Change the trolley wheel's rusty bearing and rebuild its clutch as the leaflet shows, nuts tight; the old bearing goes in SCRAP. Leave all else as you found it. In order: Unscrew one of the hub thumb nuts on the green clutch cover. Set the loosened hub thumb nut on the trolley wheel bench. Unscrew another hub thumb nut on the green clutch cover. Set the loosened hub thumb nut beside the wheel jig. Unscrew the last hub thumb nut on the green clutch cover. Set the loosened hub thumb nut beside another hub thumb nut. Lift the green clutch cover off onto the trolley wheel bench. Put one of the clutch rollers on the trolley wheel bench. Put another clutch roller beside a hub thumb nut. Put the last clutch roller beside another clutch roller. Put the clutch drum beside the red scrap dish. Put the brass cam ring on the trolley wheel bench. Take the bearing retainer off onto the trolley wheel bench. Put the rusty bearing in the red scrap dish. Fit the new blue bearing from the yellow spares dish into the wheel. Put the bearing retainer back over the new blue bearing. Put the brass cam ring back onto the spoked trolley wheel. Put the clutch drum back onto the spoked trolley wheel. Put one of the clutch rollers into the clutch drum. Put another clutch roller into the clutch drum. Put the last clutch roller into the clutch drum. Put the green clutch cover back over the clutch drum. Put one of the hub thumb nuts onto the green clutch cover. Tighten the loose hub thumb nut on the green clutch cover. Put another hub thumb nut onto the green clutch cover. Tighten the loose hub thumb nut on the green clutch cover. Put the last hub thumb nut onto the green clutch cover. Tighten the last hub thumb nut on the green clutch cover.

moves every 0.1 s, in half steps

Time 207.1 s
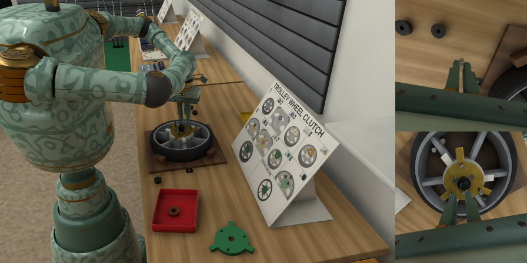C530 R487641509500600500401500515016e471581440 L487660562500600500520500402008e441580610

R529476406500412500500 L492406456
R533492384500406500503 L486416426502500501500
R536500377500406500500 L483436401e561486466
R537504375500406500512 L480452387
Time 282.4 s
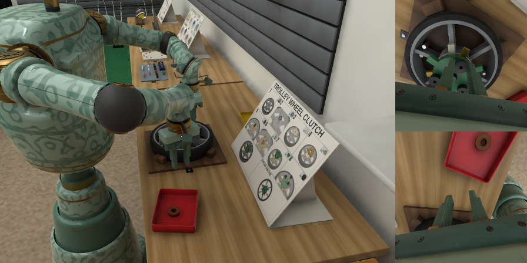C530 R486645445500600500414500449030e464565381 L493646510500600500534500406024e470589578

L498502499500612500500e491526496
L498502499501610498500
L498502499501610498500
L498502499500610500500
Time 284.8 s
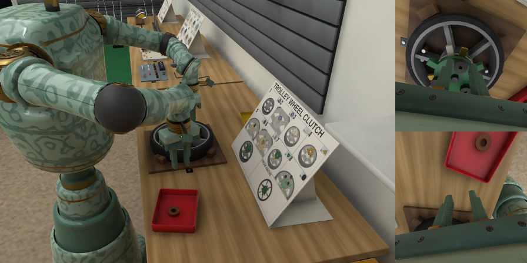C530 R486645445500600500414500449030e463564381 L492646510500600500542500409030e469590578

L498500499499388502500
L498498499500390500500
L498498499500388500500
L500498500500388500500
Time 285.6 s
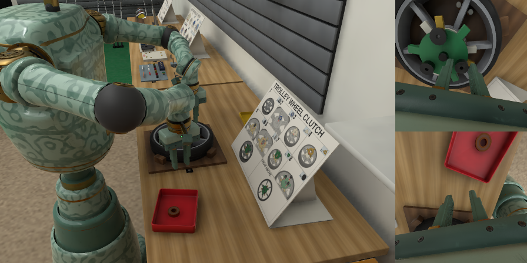C530 R486645445500600500414500449030e463564381 L492646510500600500586500551030e471584578

L500498500500390500500
L500498500499388502500
L498498499499388502500
L498498499498388499500
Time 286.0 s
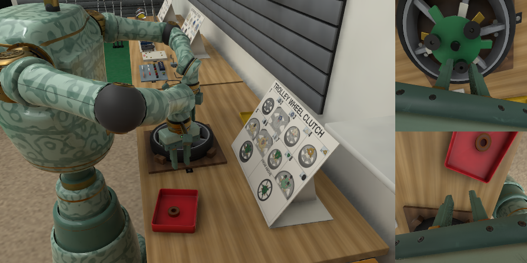C530 R486645445500600500414500449030e463564381 L492646510500600500520500598030e472579578

L498498499500388500500
L499498502500388500500
L500498500498396499500e502490501
L500500500498434499500
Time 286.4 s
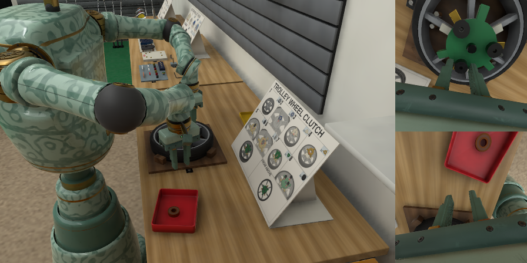C530 R486645445500600500414500449030e464565381 L492646510500600500446500584030e473576578

L500500500500476500500
hold
L498498499500500500470
hold
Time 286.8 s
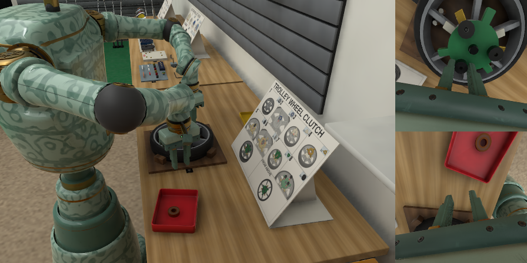C530 R486645445500600500414500449030e463565381 L492646510500600500442500581024e473576578

hold
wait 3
L500498500500546500500
L500498500500594500500
L500498500500610500500
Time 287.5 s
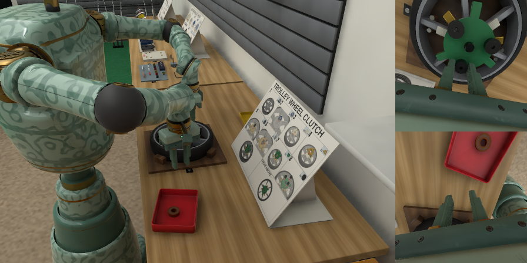C530 R486645445500600500414500449030e463565381 L492646510500600500473500596023e473577578

L500498500500612500500
L500498500500612500500
L500498500500612500500
L501498498501612498500
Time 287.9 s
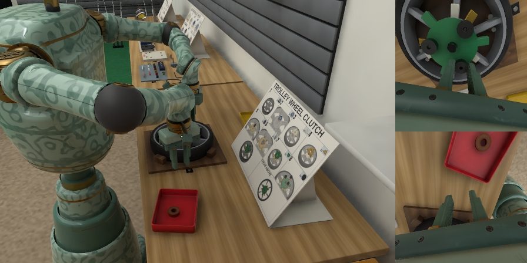C530 R486645445500600500414500449030e464565381 L492646510500600500544500590023e472580578

L501498498501612498500e494522498
L499498497501612498500
L499498497501612498500
L499498497501610498500
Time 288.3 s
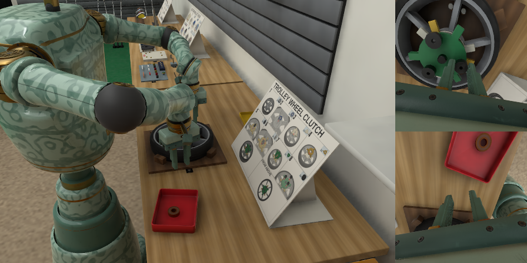C530 R486645445500600500414500449030e463564381 L492646510499600500598501518023e471584578

L499498497501612498500
L499498497501614498500
L499498497501614498500
L499498497501612498500
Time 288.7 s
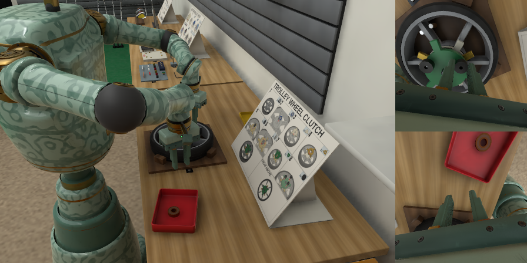C530 R486645445500600500414500449030e463564381 L493646510499600500579501439023e470587578

L499498497499612497500e492524499
L499498497498612499500
L498498499500612500500
L498498499500612500500
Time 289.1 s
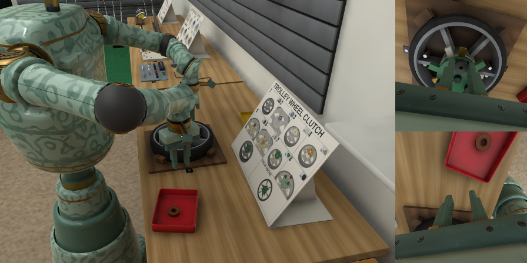C530 R486645445500600500414500449030e463564381 L493646510500600500508500400023e469591578

L498498499501612498500
L498498499501612498500
L498498499500612500500
L498498499500612500500e491522494
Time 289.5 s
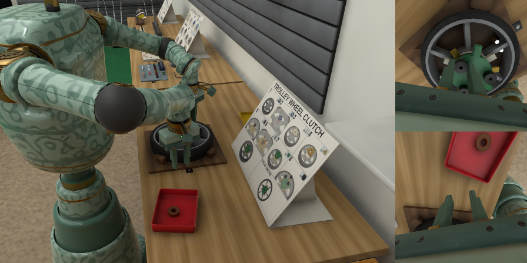C530 R486645445500600500414500449030e463565381 L493646510500600500432500427023e467595577

L498498499500614500500
L498498499501612498500
L500498500501604498510
L500498500501566498507
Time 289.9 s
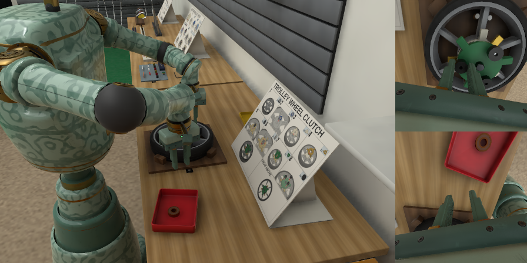C530 R486645445500600500414500449030e463564381 L492646510500600500400500500029e466599576

hold
hold
L497500501500492500500
L497500501500454500500
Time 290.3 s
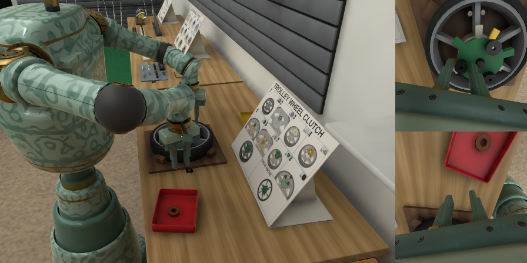C530 R486645445500600500414500449030e463564381 L492646510500600500400500509030e466599576

L500500500499412502500e506490502
L500498500499392502500
L500498500500388500500
L498498499500388500500
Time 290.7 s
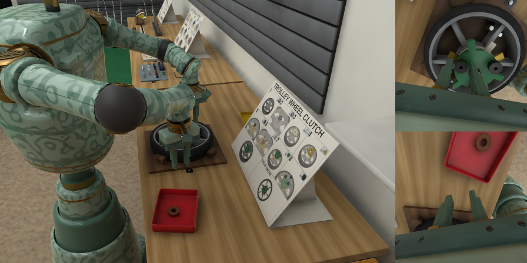C530 R486645445500600500414500449030e464565381 L493646510500600500420500440030e467596577

L498500499500388500500
L500498500500388500500e503488503
L499498502498388499500
L497500501497388501500
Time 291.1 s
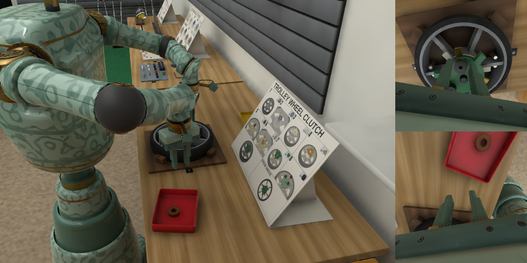C530 R486645445500600500414500449030e463564381 L493646510500600500491500400030e468593578

L498500499499388502500
L500500500499388502500
L498498499500388500500
L498498499500388500500
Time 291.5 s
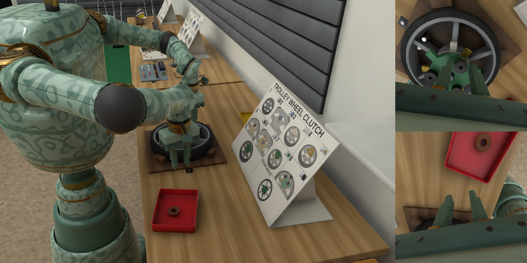C530 R486645445500600500414500449030e463564381 L492646510500600500568500427030e470588578

L498498499500388500500
L500498500500388500500
L500500500499388502500e504490501
L499500502497388501500
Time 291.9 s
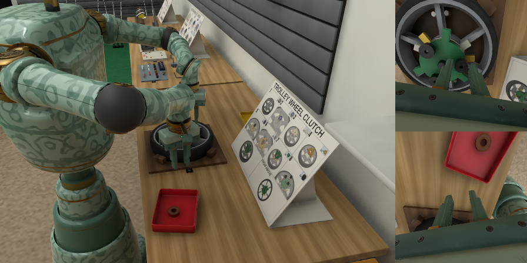C530 R486645445500600500414500449030e464565381 L492646510500600500600500501030e471585578

L499498502500388500500
L498498499500390500500
L498500499500390500500
L498498499497388501500
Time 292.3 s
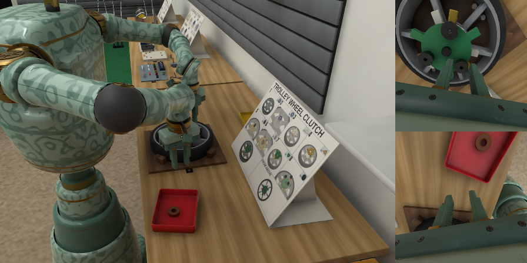C530 R486645445500600500414500449030e463565381 L492646510500600500566500575030e472581578

L498498499497388501500
L500500500500388500500
L500500500500388500500e503490497
L498498499500388500500
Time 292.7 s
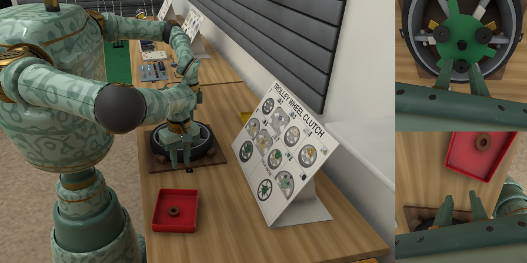C530 R486645445500600500414500449030e463565381 L493646510500600500489500599030e473578578

L497498501499396502500
L499498502500436500500
L500500500500476500500
hold
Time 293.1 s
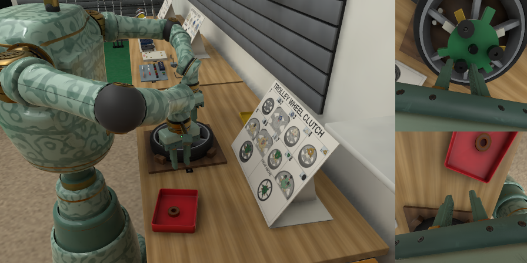C530 R486645445500600500414500449030e463565381 L493646510500600501442499582030e473576577

L498500499498500499470
hold
hold
hold
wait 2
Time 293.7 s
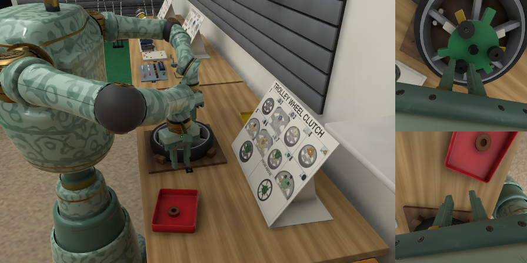C530 R486645445500600500414500449030e463565381 L492646510500600500442500582022e473576578

L500498500500546500500
L500498500500594500500
L500498500500610500500
L500498500501612498500
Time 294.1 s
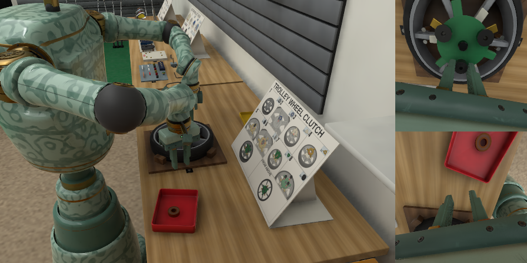C530 R486645445500600500414500449030e463565381 L492646510500600500503500600022e473578578

L500498500501612498500
L500498500501612498500e496520500
L500498500501612498500
L501498498501612498500
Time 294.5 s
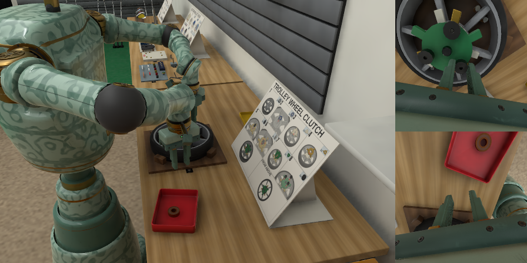C530 R486645445500600500414500449030e464565381 L492647510499600500576501565022e472582578

L499498497501612498500
L499498497501612498500
L499498497501612498500
L499498497501612498500
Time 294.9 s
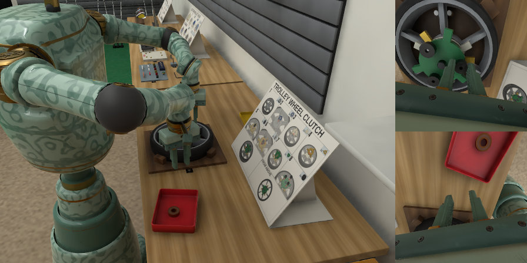C530 R486645445500600500414500449030e464565381 L493647510499600500599501487022e471585578

L499498497501612498500e493522497
L499498497501614498500
L499498497501612498500
L497498497501612498500
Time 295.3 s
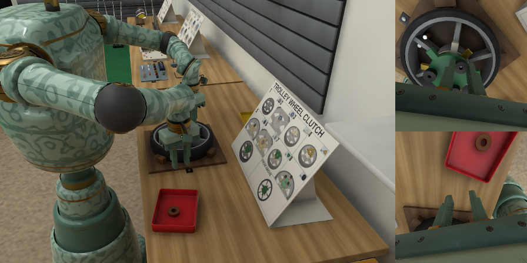C530 R486645445500600500414500449030e463564381 L493647510500600501557501418022e470589578

L496498499500612500500
L496498499500614500500
L496498499500612500500
L496498499500614500500
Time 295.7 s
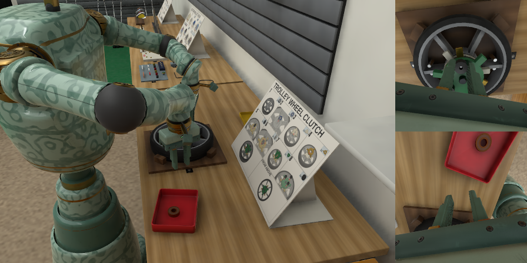C530 R486645445500600500414500449030e463564381 L493647510500600500487500401022e468592578

L498498499500612500500e493522497
L498498499500612500500
L498498499500614500500
L498498499501612498500
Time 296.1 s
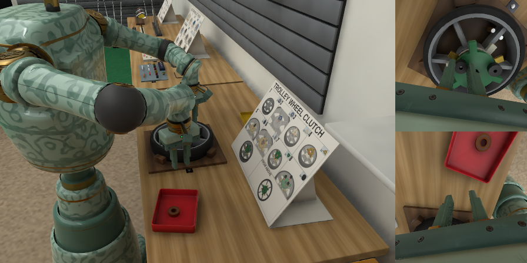C530 R486645445500600500414500449030e463565381 L493647510500600500412500452022e467596577

L498498499501612498500
L497498501501606498510
L499498502501566498508e493514497
L500498500500524500500
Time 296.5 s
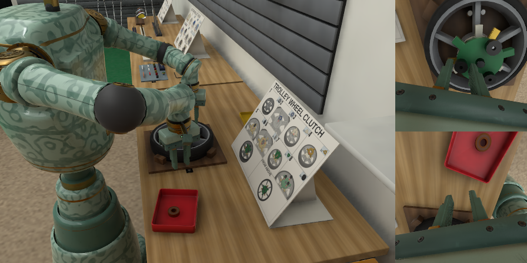C530 R486645445500600500414500449030e463564381 L492646510500600500401500511030e466599576

hold
L500500500500492500500
L499500502500456500500
L497498501500416500500
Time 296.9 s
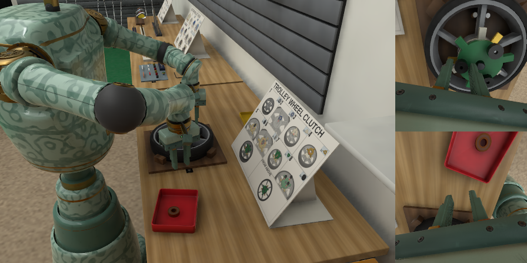C530 R486645445500600500414500449030e463564381 L492647510500600500401500489030e466599576

L498498499500398500500
L500498500500396500500
L500500500500394500500e505488504
L498500499500394500500
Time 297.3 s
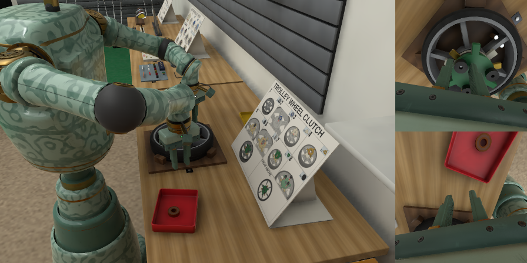C530 R486645445500600500414500449030e463564381 L492647510500600500438500422030e467595577

L498498499498396499500
L498498499498396499500
L499500502499396502500
L499500502499396502500
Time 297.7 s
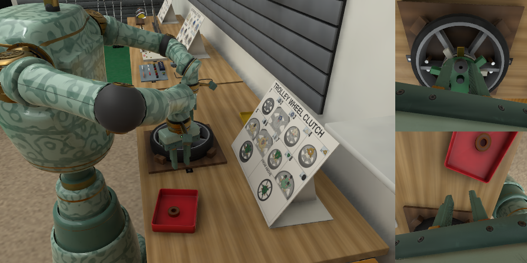C530 R486645445500600500414500449030e463564381 L492647510500600500511500401030e469592578

L500498500500394500500
L498498499500394500500e504490500
L498498499500394500500
L498500499499396502500
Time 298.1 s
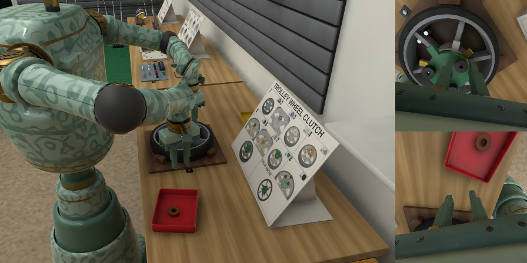C530 R486645445500600500414500449030e463565381 L492647510500600500578500438030e470589578

L500500500499396502500
L499498502500396500500
L497498501500396500500
L498498499500396500500
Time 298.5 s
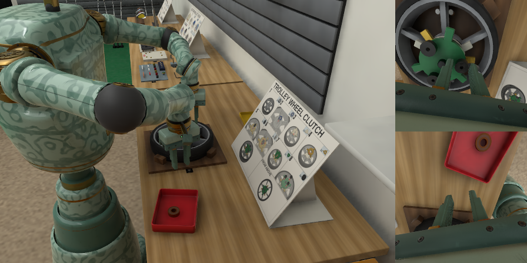C530 R486645445500600500414500449030e463565381 L492647510500600500599500511030e471585578

L500500500500394500500
L500500500498394499500e502492501
L500498500498394499500
L498498499499402502500
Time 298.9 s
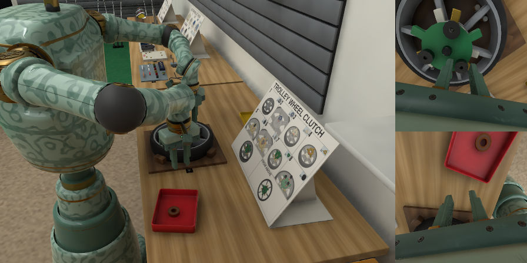C530 R486645445500600500414500449030e464565381 L493646510500600500563500578030e472582578

L498498499499440502500
L498500499500478500500
hold
L500498500500500500470
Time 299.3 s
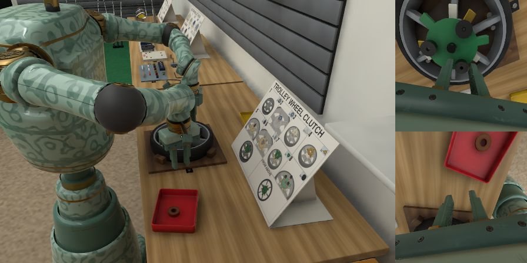C530 R486645445500600500414500449030e463565381 L492647510500600500548500588029e472581578

L500498500
hold
hold
L498498499500508500500
L498498499500546500500
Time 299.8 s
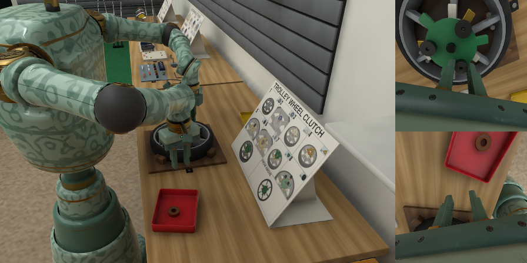C530 R486645445500600500414500449030e463565381 L492647510500600500549500587023e472581578

L498498499500586500500
L498498499500606500500
L498498499500610500500
L498498499500610500500
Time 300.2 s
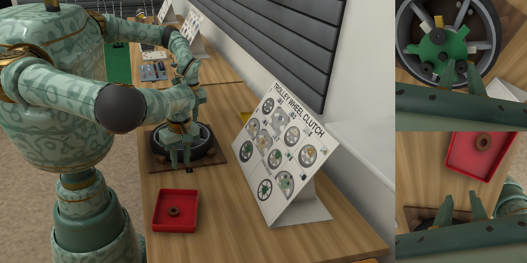C530 R486645445500600500414500449030e463565381 L493647510500600500594500533023e471584578

L498498499500610500500
L498498499500608500500
L498498499500608500500e494522500
L498498499501610498500
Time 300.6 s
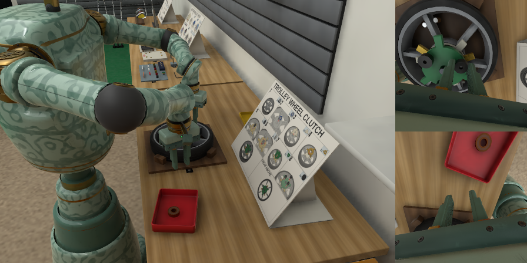C530 R486645445500600500414500449030e464565381 L493647510500600500589500454023e470587578

L498498499501610498500
L498498499501610498500
L498498499500610500500
L498498499500608500500
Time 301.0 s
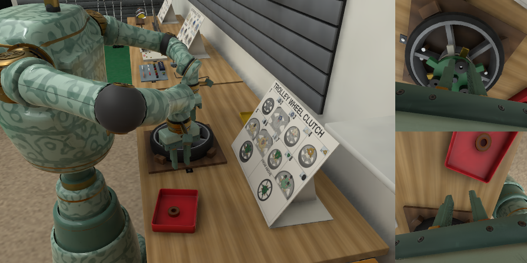C530 R486645445500600500414500449030e464565381 L493647510500600500527500404023e469591578

L498498499500608500500
L498498499500610500500
L498498499501610498500e491522496
L498498499501610498500
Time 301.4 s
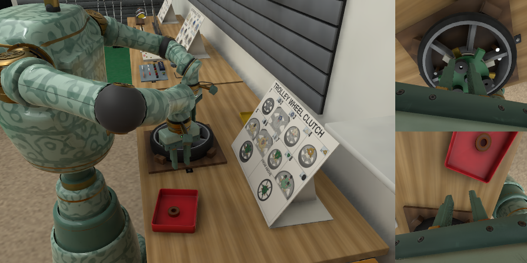C530 R486645445500600500414500449030e464565381 L493647510500600500458500409023e468594577

L498498499500610500500
L498498499500610500500
L498498499500604500500
L500498500500566500500
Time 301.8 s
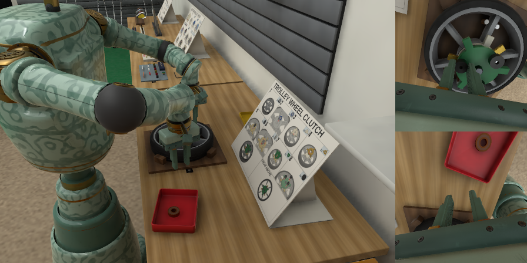C530 R486645445500600500414500449030e463565381 L492647510500600500403500475022e466598577

L500498500500526500500
hold
hold
L500498500501532498500
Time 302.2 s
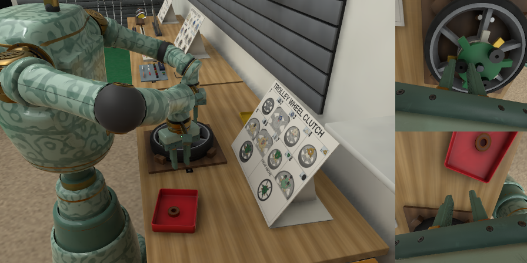C530 R486645445500600500414500449030e463565381 L492647510500600500401500485022e466598577

L500498500501556498500
L500498500500544500500
L500498500500520500500
hold
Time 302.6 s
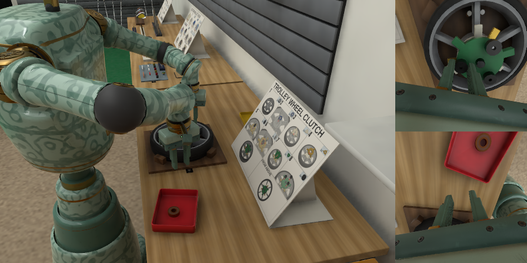C530 R486645445500600500414500449030e463565381 L492647510500600500401500511023e466599576

hold
L500498500501502498510
L500498500500502500507
L500498500500502500500
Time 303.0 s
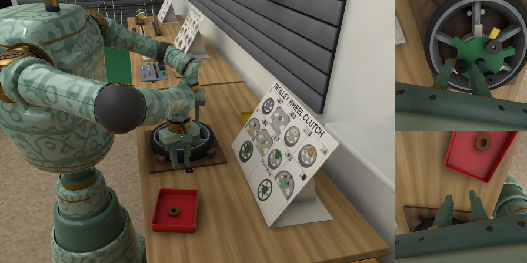C530 R486645445500600500414500449030e463565381 L493647510500600500401500512032e466599576

Le496508499
hold
hold
hold
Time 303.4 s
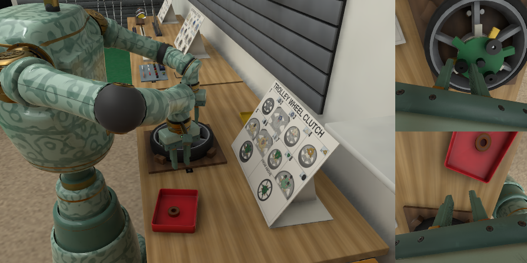C530 R486645445500600500414500449030e463565381 L493647510500600500401500512030e465600576

L497490501
L498478506500496500500
L497472535500468500500
L496474569500438500500
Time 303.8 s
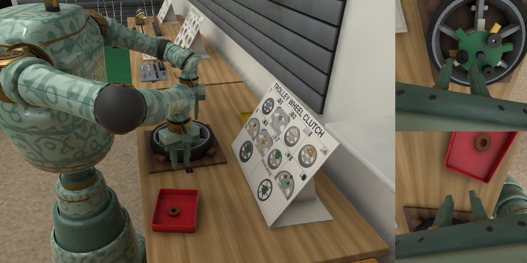C530 R486645445500600500414500449030e463565381 L492643513500600500400500503030e465597579

L493484600500422500500
L493496616499418502500
L493504622499416502500
L493506622500416500500
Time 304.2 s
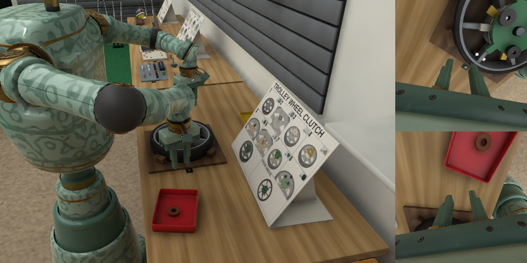C530 R486645445500600500414500449030e463565381 L491642539500600500421500439030e454590598

L493506622500416500500
L493506622499416502500
L493506609499426502500
L494508592502438501500
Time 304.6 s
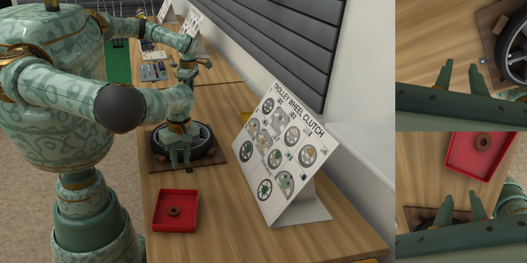C530 R486645445500600500414500449030e463565381 L490643564500600499468499405030e438582611

L496514559502456501500
L499520530500474500500
L500516511500490500500
L499506504
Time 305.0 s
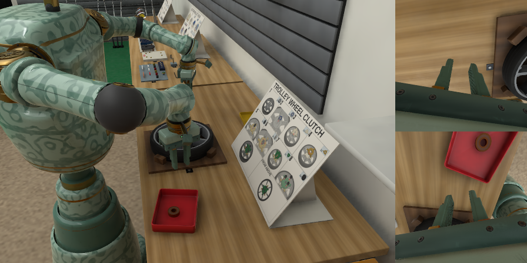C530 R486645445500600500414500449030e463565381 L490646570500600500484500401030e433580614

hold
hold
hold
hold
